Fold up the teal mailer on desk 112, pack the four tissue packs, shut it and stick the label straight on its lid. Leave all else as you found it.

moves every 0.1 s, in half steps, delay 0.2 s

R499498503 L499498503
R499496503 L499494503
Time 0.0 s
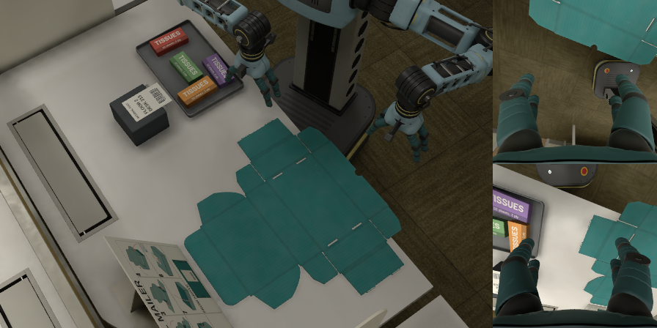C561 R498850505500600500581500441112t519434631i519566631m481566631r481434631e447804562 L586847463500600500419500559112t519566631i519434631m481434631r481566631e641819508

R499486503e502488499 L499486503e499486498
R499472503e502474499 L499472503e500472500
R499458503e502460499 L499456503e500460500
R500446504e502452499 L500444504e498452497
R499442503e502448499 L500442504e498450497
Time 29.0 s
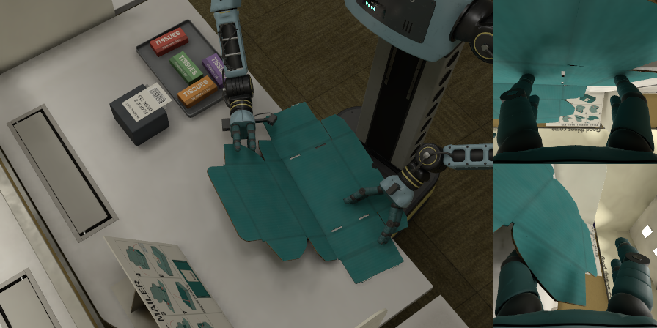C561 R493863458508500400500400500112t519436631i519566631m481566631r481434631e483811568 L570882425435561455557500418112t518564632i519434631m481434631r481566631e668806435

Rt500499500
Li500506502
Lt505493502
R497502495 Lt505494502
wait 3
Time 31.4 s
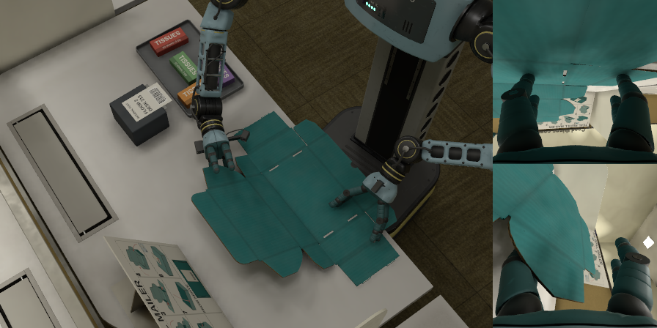C561 R481863443524500403500400500112t518434631i519566631m481566631r481434631e484809548 L563882425444561444571500429112t519567631i519434632m481434631r481566631e660816436

R504498502 L529484498499518503500i500500499
R506496506 L546492499499526503500t498505499i500498499
R506498506t500500501 L548498500498526501500t498508497
R505500504500502500500 L534508499500520500500
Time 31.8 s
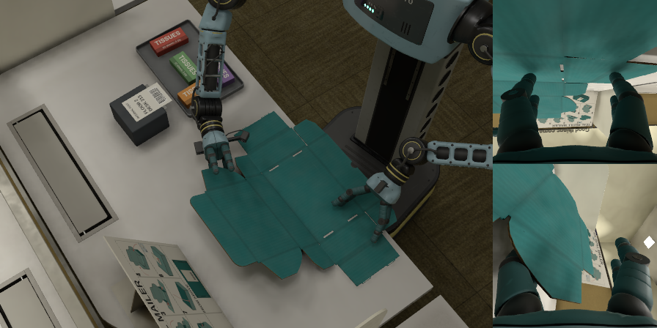C561 R481863443523500403500400500112t518434631i519566631m481566631r481434631e483809549 L565879424440561448566500425105t520558634i519436632m481434631r481566631e662812435

R504500502 L516518500
L504526500
R502496503499500498500 L501528502t500501500
R505482509492496498500t501500500
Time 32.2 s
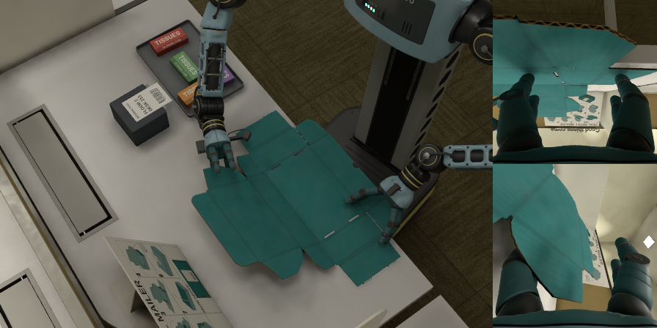C561 R481863443523500403500400500112t518434631i519566631m481566631r481434631e483809550 L570881424435561455557500418112t519565631i519434631m481434631r481566631e668805434

R507466512486492496500
R509454516481488495500
R514448520478484494500t500501500 L503518501t502499500i500499500
R523446528474480492500 Lt503499500i500498499
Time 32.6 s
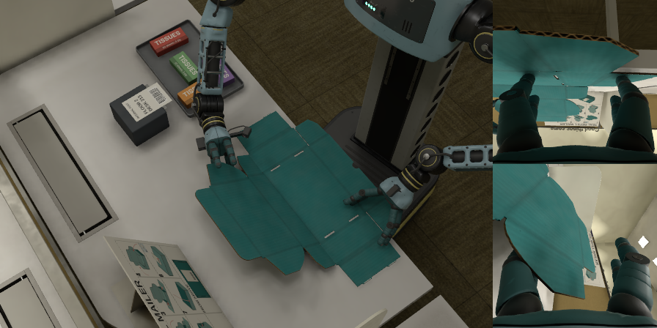C561 R482860445524496403499400504112t519434631i519566631m481566631r481434631e483809550 L570882424434560455557501418112t517567631i519435631m481434631r481566631e668806435

R530448533474474492500e495490503
R542456538479470491500e494488501
R550464538484468493500 Lt504499501
R557478539493470495500 Li500498500
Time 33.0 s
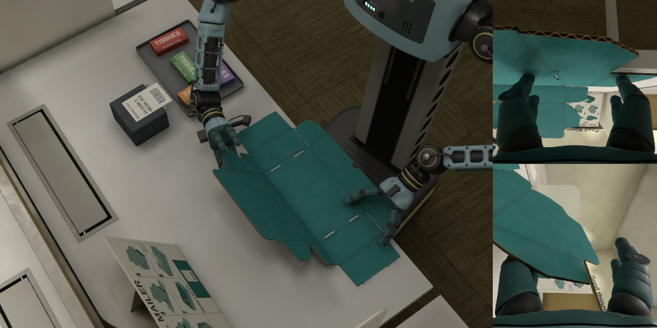C561 R486851450534482408494402517112t519434631i519566631m481566631r481434631e482807552 L570882424434561455558502418112t517567631i519435631m481434631r481566631e668806435

R559492538496472498500t500501500
R561512534504478502500 Lt505499501
R561530530510484506500
R557546518519490512500 Lt505498500
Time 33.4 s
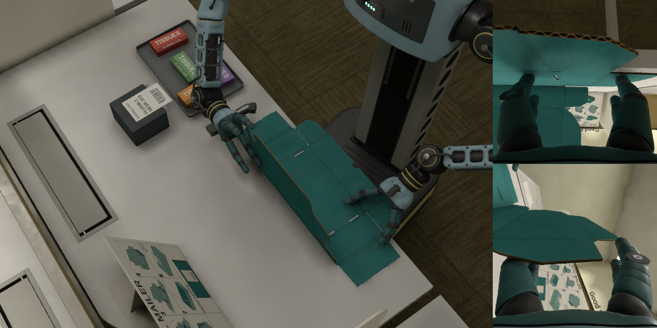C561 R495846457549474417487403522112t518435631i519566631m481566631r481434631e480805554 L570882424434561455557501418112t517566631i519435631m481434631r481566631e668806435

R549552509525494516500 Lt505498500i500497499
R541550500527498519500t500497499 Lt505498500
R534546495530500520500e490478499 Lt505498500
R532536491533500522500t501496499 Lt506499500
